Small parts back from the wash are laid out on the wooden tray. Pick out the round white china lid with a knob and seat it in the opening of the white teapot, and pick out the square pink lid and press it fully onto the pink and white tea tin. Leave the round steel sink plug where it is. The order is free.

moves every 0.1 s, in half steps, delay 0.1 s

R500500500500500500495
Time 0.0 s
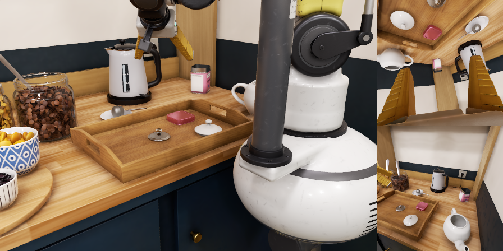C521 R483542484505567574400499508111e559431427

R510500502499512514500
R523502504497530535490
R534502507495544551500
R537502507495552559484
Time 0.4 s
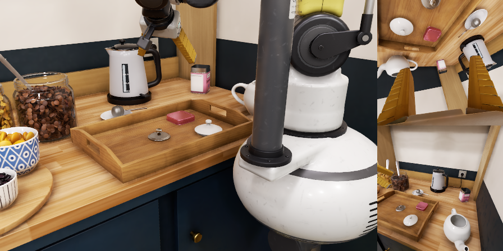C521 R487542485504569572406478526102e564431426

R534502507495558562500
R532502505495558562494
R531502507495558559500
R531504504495560562495
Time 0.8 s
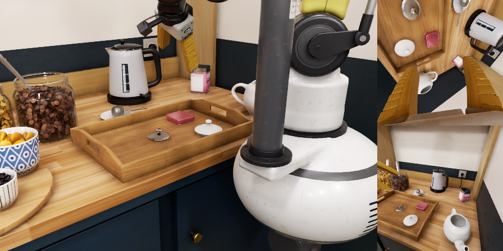C521 R493542486502573569437448557090e573432425

R530504505495560559500
R527504505494560558494
R528504507494562558500
R530504505495562559494
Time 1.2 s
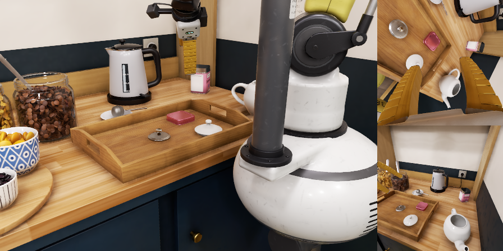C521 R499543487499576565493435576080e582434421

R530504505494562558500
R530504505492564559495
R528504507494562558500
R531506507494562558493
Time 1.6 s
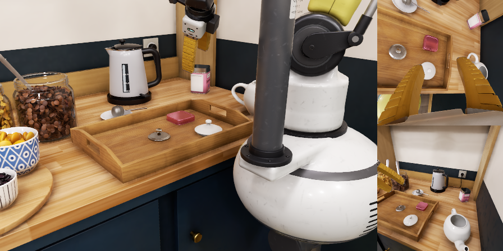C521 R505544489495578562552449568070e591437416

R532506505492564556500
R535506506489564556494
R531506507492556551500
R531508507494550544500
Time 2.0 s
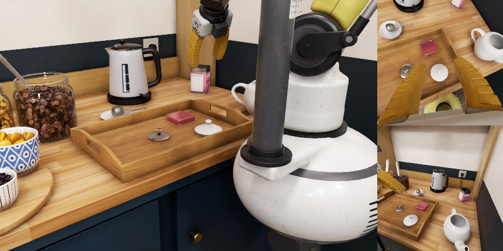C521 R512545490491579560591483537058e600441407

R521506505496534528500
R510502502498516513500
hold
R500500500
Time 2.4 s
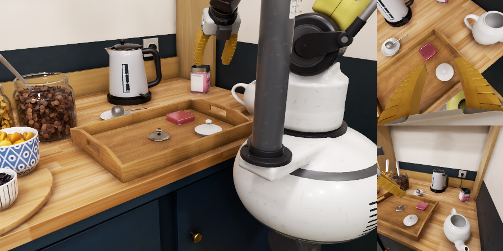C521 R516546491489579560598500517058e604445401

hold
hold
R500504500e501506499
R500514500e502516496
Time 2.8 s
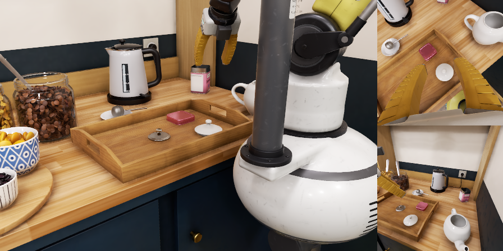C521 R515546491489579560598500518058e603445401

R500530500e502530496
R500542500e499540499
R500552500e494540503
R500556500e493540504
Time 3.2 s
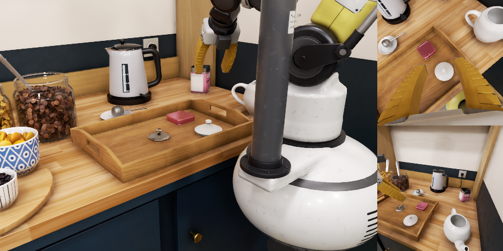C521 R515555491489579560598500518058e603452402

R500552500e496542501
R500544500e500546497
R500544500e500546497
R500546500e499546499
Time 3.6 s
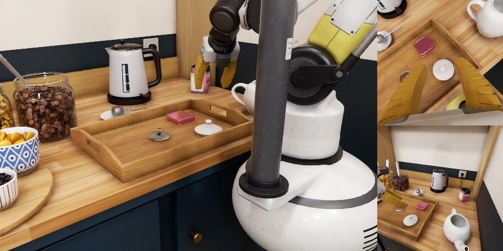C521 R515565491489579560598500518058e602461402

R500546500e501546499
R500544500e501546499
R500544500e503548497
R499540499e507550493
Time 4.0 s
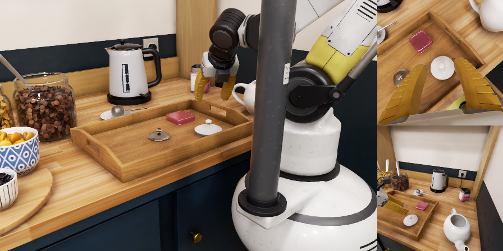C521 R515573491489579560598500518058e602468402

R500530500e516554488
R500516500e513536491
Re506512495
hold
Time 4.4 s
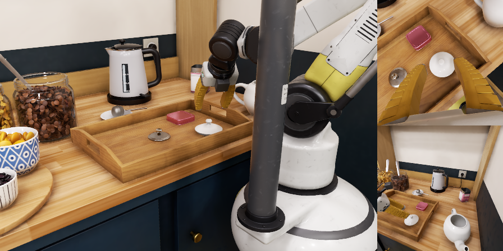C521 R515578491489579560598500518058e604478401

hold
hold
R502506520500508500480
R503510544500516500500
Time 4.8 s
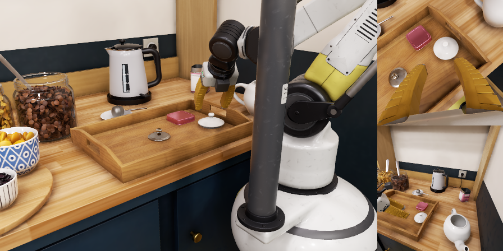C521 R516579492490579561599500516058e601476402

R501518562499524501500
R503526565500530500500
R506538562500530500500
R504544557500524500500
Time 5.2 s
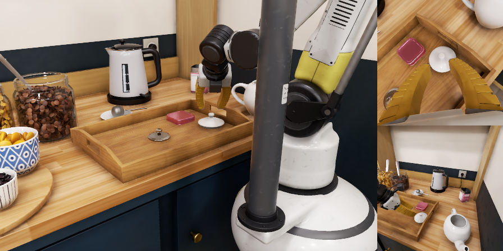C521 R516583504500579561600501500039e584468410

R504544543500516500500
R503540533
R502532523
R502522514499500499500
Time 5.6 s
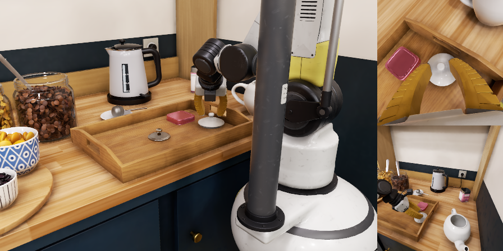C521 R517593513505579561600501490039e560464429

R503512506
hold
R500500500
R499500499500500500461
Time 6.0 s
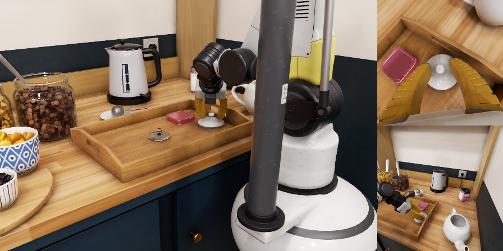C521 R517594514505579561600500490039e557464432

hold
R500500500
hold
hold
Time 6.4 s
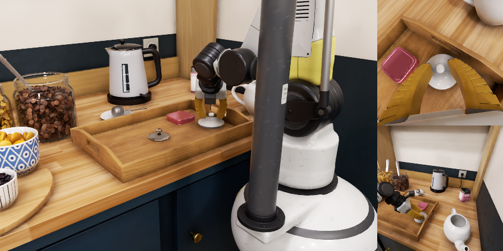C521 R517594514505579561600500490017e557464432

hold
hold
hold
R500502500500500500520
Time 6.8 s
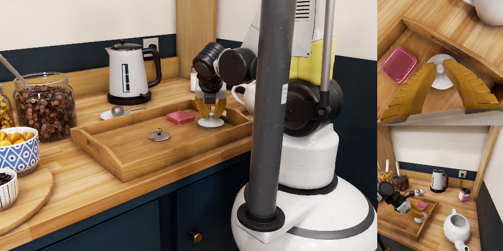C521 R517594514506579561600500490015e558464431

hold
hold
hold
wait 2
R500500503
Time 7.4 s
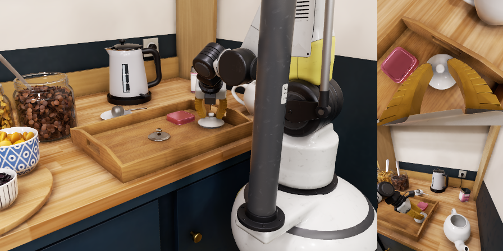C521 R517595514506579561600500490032e557464432

R501500510
R501502513
R501500510
hold
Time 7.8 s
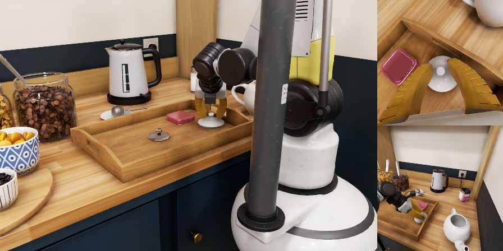C521 R517595515506579561600500490032e556464433

R500500500
hold
R500500500500500500467
R500500500
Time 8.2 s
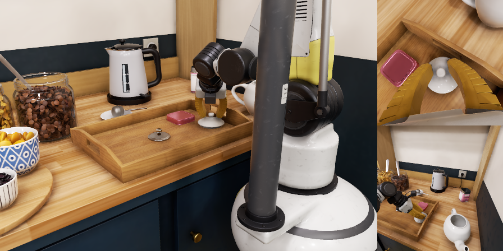C521 R517595516506579561600500490032e556464433

hold
hold
hold
hold
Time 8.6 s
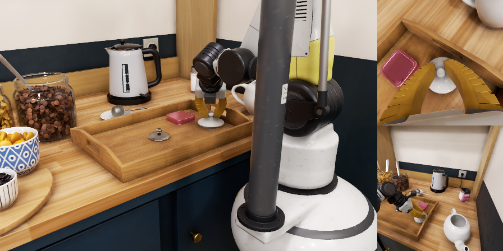C521 R517595516506579561600500490017e556464433

hold
hold
R497482497
R492460494
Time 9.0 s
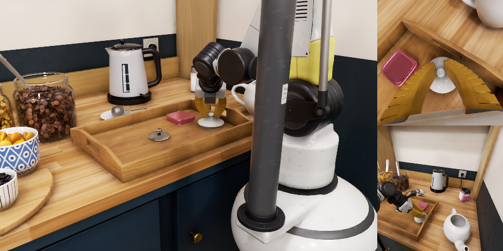C521 R517594516505579561600500490017e557464433

R493434493
R499416496
R513404505501502501500
R526406517503506500500
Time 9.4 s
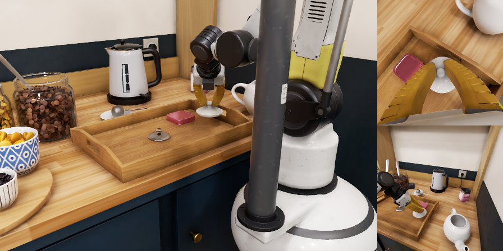C521 R516580514506580560600500490016e575466414

R543410531503512500500
R555420539503514500500
R566432545503516500500
R573446549503518497500
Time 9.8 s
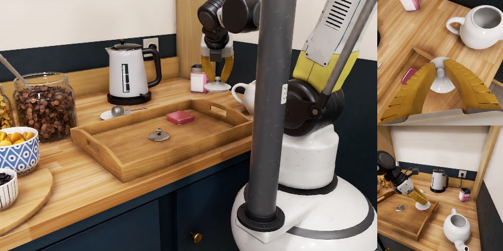C521 R524563520509580559599501484016e582469403

R579456555503518497500
R584466558501518499500
R588478560501518499500
R586490560501518499500
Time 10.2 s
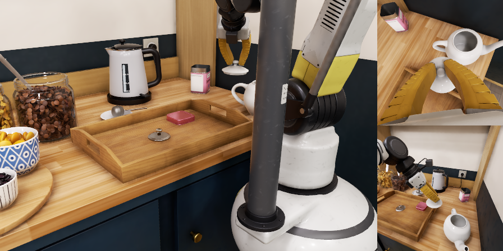C521 R542553532516580557596501471016e574469399

R587504561501518499500
R584518558500516497500
R572530548500512497500
R557536537501510499500
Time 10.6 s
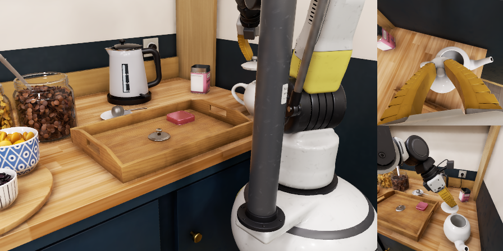C521 R559555544523580555592501460016e566466408

R539536524
R523530516
R510518507
hold
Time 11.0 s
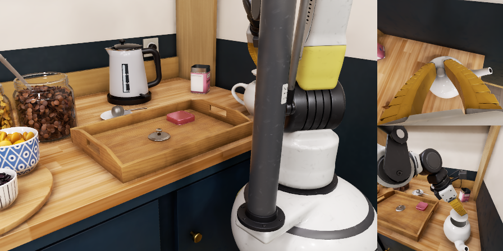C521 R566562548525580555590501457016e564465415

R501500499
hold
hold
R501508499499500499500
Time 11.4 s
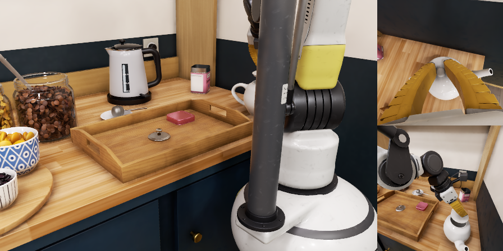C521 R566562548525580555590501457016e564465415

R503516497
R503522497
R500524497499500499500
R500522500
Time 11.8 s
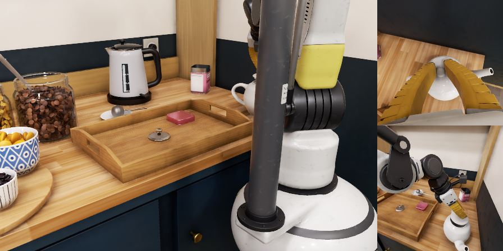C521 R567565548526580554590500457016e564465417

R500518500
R500514500500500500500
R500510500
hold
